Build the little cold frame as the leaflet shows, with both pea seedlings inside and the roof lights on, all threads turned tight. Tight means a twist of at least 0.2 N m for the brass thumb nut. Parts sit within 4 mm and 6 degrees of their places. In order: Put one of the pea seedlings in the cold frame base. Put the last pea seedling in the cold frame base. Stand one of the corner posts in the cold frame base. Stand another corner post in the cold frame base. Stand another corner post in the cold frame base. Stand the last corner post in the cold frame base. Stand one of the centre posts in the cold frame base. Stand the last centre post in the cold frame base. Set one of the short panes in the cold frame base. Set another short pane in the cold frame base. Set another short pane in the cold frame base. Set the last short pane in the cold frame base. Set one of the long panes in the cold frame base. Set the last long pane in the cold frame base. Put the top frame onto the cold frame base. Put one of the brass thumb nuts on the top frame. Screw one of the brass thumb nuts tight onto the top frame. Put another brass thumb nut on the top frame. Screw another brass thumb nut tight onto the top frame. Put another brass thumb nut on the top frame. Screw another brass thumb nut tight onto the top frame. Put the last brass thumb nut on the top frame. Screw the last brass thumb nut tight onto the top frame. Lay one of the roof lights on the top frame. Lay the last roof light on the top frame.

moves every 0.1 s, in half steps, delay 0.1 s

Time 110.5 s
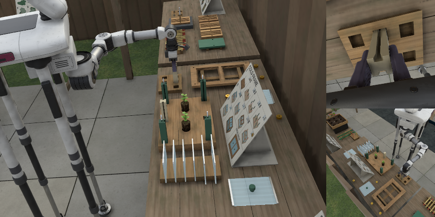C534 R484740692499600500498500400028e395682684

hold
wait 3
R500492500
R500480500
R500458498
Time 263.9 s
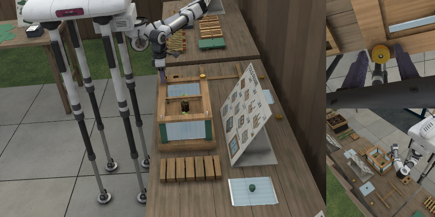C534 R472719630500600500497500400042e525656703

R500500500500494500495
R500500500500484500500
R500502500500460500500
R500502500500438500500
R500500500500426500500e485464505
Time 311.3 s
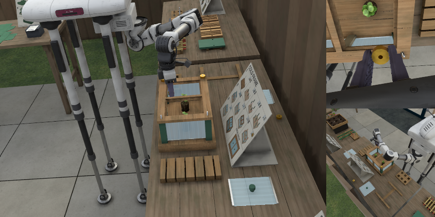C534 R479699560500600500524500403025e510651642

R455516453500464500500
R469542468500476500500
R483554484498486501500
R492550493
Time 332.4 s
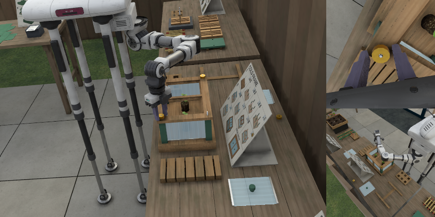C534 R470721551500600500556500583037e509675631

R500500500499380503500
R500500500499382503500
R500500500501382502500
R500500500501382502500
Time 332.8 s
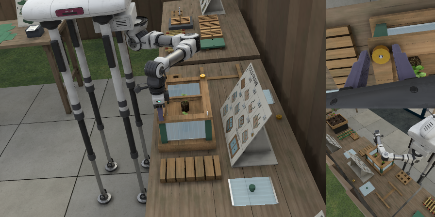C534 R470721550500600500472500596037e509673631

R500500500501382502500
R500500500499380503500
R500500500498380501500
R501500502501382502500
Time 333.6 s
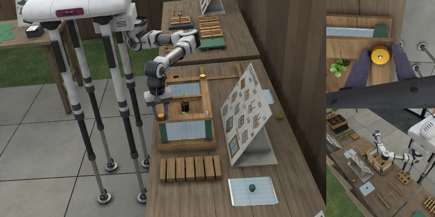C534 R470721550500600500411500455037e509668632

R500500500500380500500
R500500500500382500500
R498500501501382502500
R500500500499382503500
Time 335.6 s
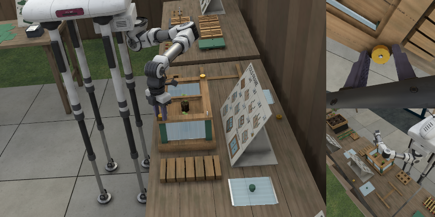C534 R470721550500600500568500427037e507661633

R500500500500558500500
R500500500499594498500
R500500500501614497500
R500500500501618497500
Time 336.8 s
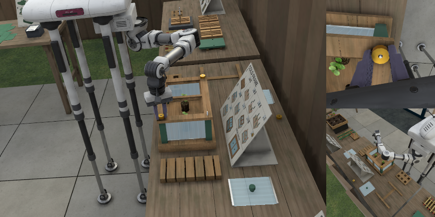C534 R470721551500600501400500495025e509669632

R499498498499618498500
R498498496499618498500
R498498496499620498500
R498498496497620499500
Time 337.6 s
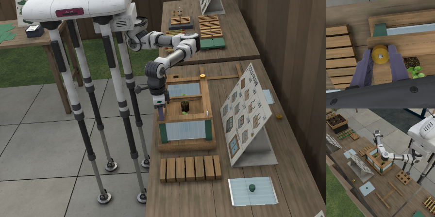C534 R470721551500600501523499597025e509674631

R497498499497620499500
R497498499499618498500
R497498499499618498500e498510496
R500498500499620498500
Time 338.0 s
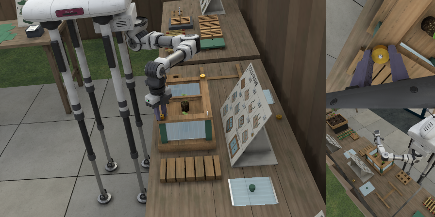C534 R470721551500600500584500554025e509675631

R500498500499620498500
R500498500499610498500
R500496500499570498500
hold
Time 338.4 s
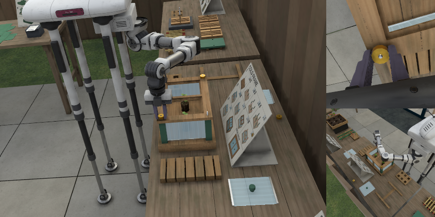C534 R470721550499600501597501476025e509677630

R500496500499504498500
hold
R500496500499500498512
R500496500499494498500
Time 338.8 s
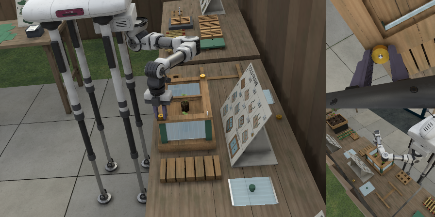C534 R470721550500600501596501471025e509677630

R500498500497482499500
R500498500498444501500
R500502500501404502500
R500502500501384502500e499500498
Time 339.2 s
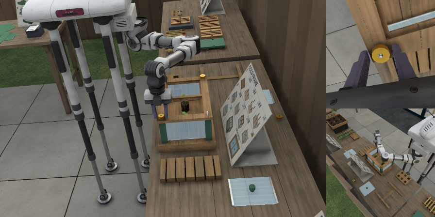C534 R470721550500600500598500521037e509675631

R500500500501382502500
R500500500501382502500
R500500500501380502500
R500500500499380503500
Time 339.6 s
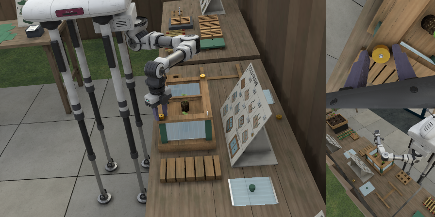C534 R470721550500600500556500583037e509675631

R500500500499382503500
R500500500501382502500
R500500500501380502500e501498502
R500500500501380502500
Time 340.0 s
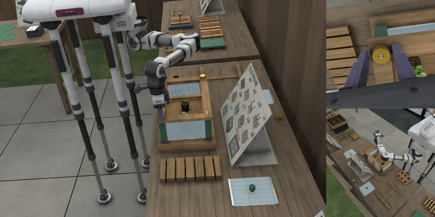C534 R470721550500600500471500596037e509673631

R500500500501382502500
R500500500501382502500
R500500500498382501500
R500500500500382500500
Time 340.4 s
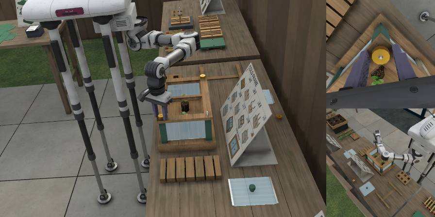C534 R470721550500600500408500539037e509671631

R500500500501380502500
R500500500499380503500
R501500502499382503500
R501500502501382502500
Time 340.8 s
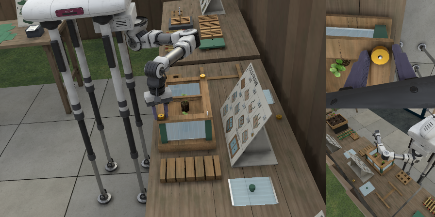C534 R470721551500600500411499454037e509668632

R500500500501380502500e497494499
R499500498501380502500
R500500500501382502500
R500498500500382500500
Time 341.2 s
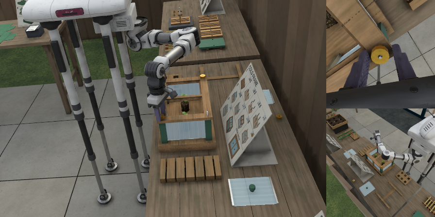C534 R470721550499600500479500402037e508666632

R498500501500382500500
R498500501501382502500
R500502500501388502500
R502500499501430502500
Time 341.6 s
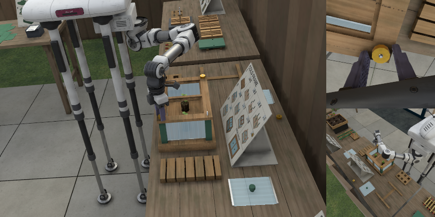C534 R470721550500600500560500420037e507661633

R500500500500474500500
hold
hold
R500500500500506500463
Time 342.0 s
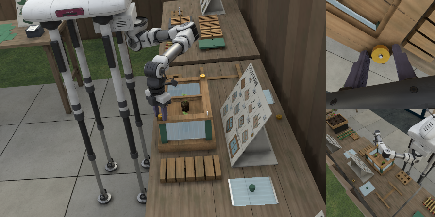C534 R470721550500600500569500427037e507661633

R500500500500518500500
R500500500500556500500
R500500500500594500500
R500500500499612498500
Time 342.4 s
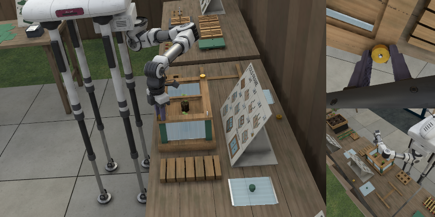C534 R470721550500600500536500407026e507663633

R502500499499616498500
R502500499499616498500
R502500499499616498500
R502498499499616498500
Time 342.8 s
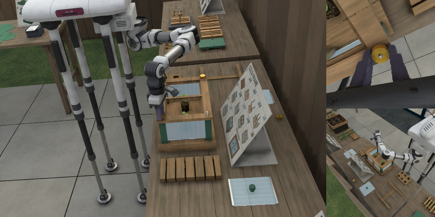C534 R470721551500600500453500412026e508666632

R501498497499614498500
R501498497499614498500e504522498
R501498497499616498500
R501498497499616498500
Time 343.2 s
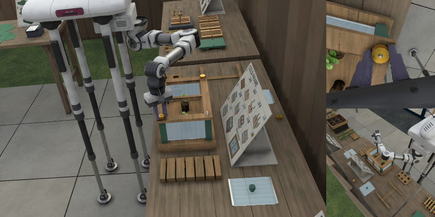C534 R470721551500600501403500477026e509670632

R500498496497616499500
R500498496497616499500
R498498496497616499500
R498498496497616499500
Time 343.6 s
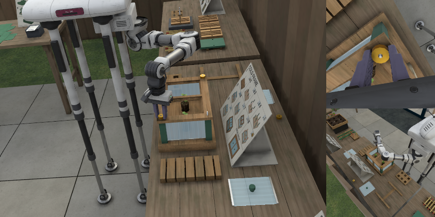C534 R470721551499600501419499558026e509672631

R498498496496616497500
R498498496496616497500
R496498497499616498500
R496498497499616498500
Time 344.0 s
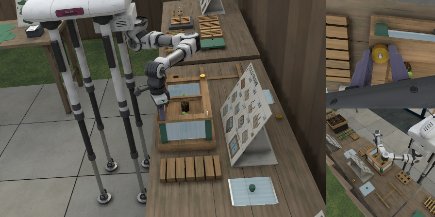C534 R470721551500600500490500600026e509673631

R497498499499618498500
R499498498499618498500
R499498498499616498500e499512498
R499498498499616498500
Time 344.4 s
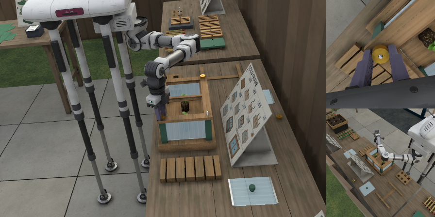C534 R470721551500600500569500573025e509675631

R499498498499610498500
R499498498500570500500
R498500501498528501500
hold
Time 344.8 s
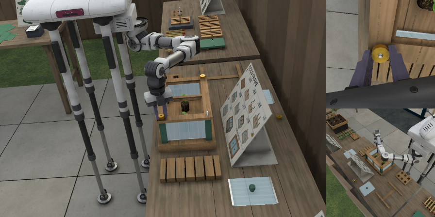C534 R470721550500600500596500528026e509676631

R500500500500500500500
hold
hold
R500500500500544500500
R500500500500584500500
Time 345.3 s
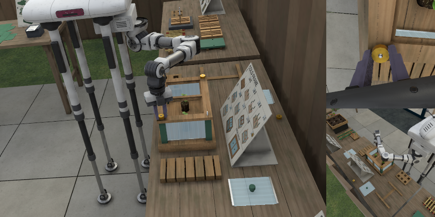C534 R470721550500600500597500525025e509676631

R500500500500566500500
hold
hold
hold
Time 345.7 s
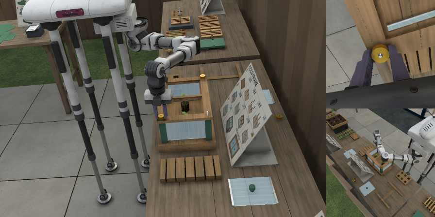C534 R470721550499600500599501488026e509676631

R500500500499502498520
hold
hold
hold
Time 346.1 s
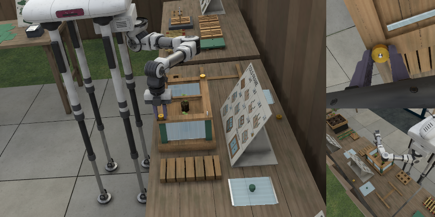C534 R470721550500600500599500487034e509676631

hold
hold
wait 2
R500490500
R501480502
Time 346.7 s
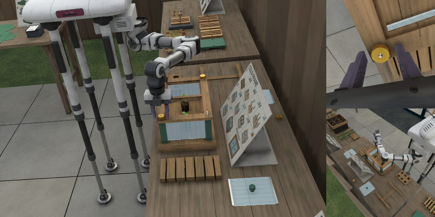C534 R470720550500600500599500487046e509676631

R504460507500498500500
R511446514502494499500
R529450532503488501500e516452532
R546462553503480501500e532454556
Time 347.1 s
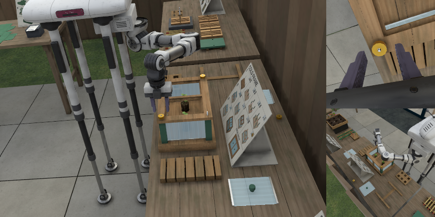C534 R473711554500600500600500491046e510669634

R561478570503474501500e543476570
R569490578504472500500
R571496581504470500500
R572494583504468500500e534470592
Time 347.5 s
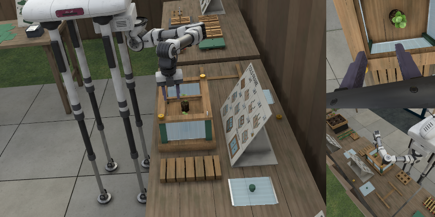C534 R487707570500600502599500512046e520666650

R572496583505468502500e528464598
R572496583505470502500
R572496583505470502500
R572494583505470502500
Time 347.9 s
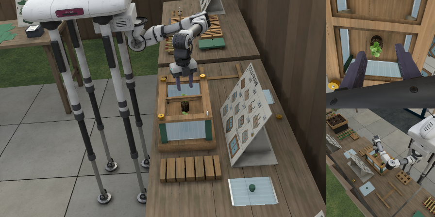C534 R503706588498600505594500535046e526661671

R571494581505470502500
R571496581505470502500
R572496583504468503500
R572494583504468503500
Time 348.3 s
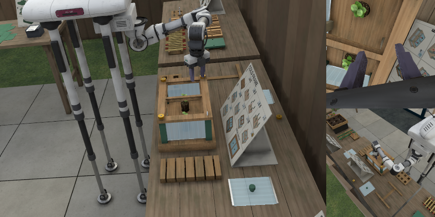C534 R520705607494600507582501558046e528662690

R571494581504470503500
R571494581504470503500e489494574
R571496581504470503500e478470573
R571494581503470501500e476470565
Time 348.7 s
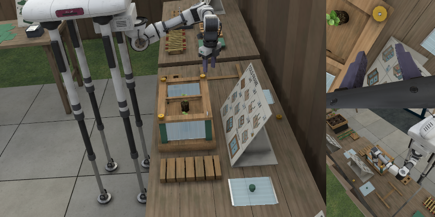C534 R535704625490599508567501574046e525659706

R571494581503468501500e480486559
R573494580504468503500e483498553
R573496580504470503500e484500545
R571494581504470503500
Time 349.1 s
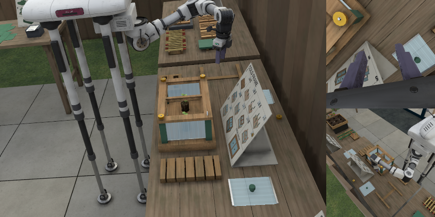C534 R549703640487599507550500586046e522658718

R566494577504472503500
R560496569501474502500
R549498554501480502500
R535498539501484502500
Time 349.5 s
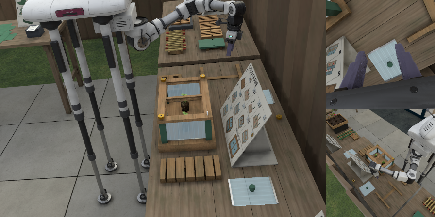C534 R561702655484599505533500594046e519659724

R519498522
R510498511502496499500
hold
hold
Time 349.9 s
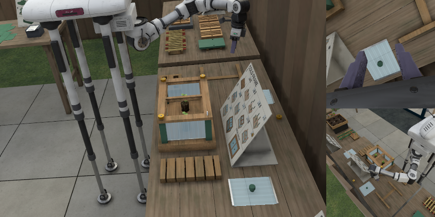C534 R564702658483598505529500596046e519659725

R500500500
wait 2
R500490500e500488500
R500474500e500472500
R500458500e500458500
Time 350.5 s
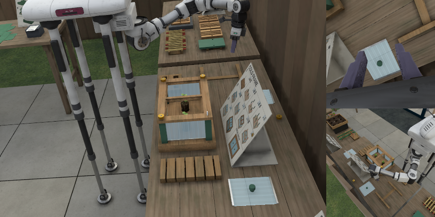C534 R564699658484598505529500596046e519656725

R500450500e499452498
R500448500e499452498
R500452500e500456500
R500464500e501460502
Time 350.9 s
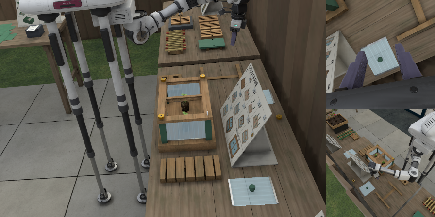C534 R564688658484598505529500596046e519646724

R500484500e501476502
hold
hold
hold
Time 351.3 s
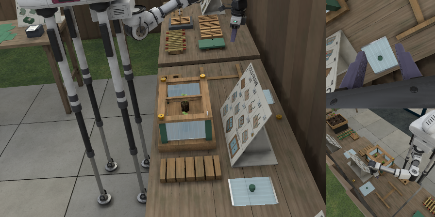C534 R564686658483598505529500596046e519643725

hold
hold
B500498500
B501494500
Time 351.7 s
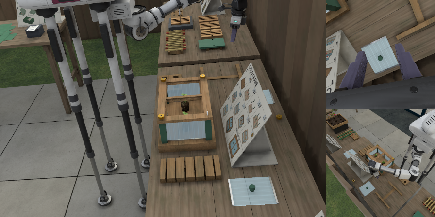C534 R564686658484598505529500596046e519643724

B503490500
R501500497 B504485500
B506481500
B507476501
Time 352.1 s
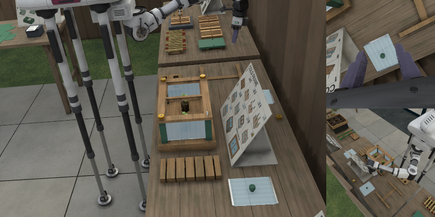C534 R566686652484598505529500596046e520643718

B508472501
B508469501
B509466500
B510463500
